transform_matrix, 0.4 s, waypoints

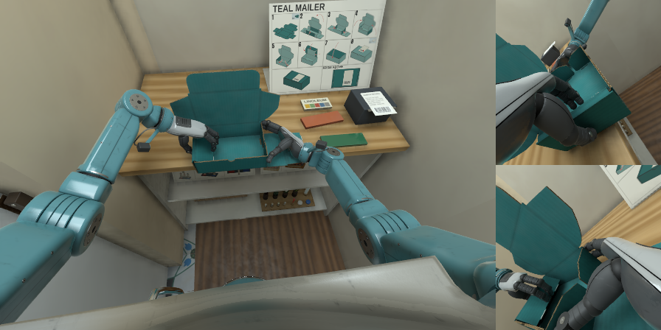R 541 -104 889, -4 100 2, 100 4 -4, 96, tips 15 -35 108, 26 120 115, 4 116 124. L 540 75 876, 2 -14 -99, -7 99 -14, 48, tips 16 -15 124, 22 -77 125, 4 -80 125. Base. Head -8 57. Camera 121 -10 1395, 55 -8 -83, -14 -99 0
right matrix: 0.041 0.998 -0.041 0.541 -0.019 0.042 0.999 -0.104 0.999 -0.040 0.020 0.889; gripper: 0.096; thumb: 0.015 -0.035 0.108; index: 0.026 0.120 0.115; middle: 0.004 0.116 0.124
left matrix: -0.997 -0.071 0.016 0.540 -0.072 0.988 -0.140 0.075 -0.006 -0.141 -0.990 0.876; gripper: 0.048; thumb: 0.016 -0.015 0.124; index: 0.022 -0.077 0.125; middle: 0.004 -0.080 0.125
base: 0.000 0.000 0.000
head: -0.137 0.987

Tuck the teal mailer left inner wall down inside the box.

right matrix: 0.023 0.999 -0.049 0.538 -0.085 0.051 0.995 -0.101 0.996 -0.018 0.087 0.884; thumb: 0.015 -0.031 0.110; index: 0.025 0.121 0.115; middle: 0.004 0.111 0.125
left matrix: -0.997 -0.071 0.015 0.541 -0.072 0.988 -0.139 0.081 -0.005 -0.140 -0.990 0.874; gripper: 0.029; thumb: 0.015 -0.028 0.122; index: 0.020 -0.069 0.124; middle: 0.004 -0.073 0.125
head: -0.134 0.987
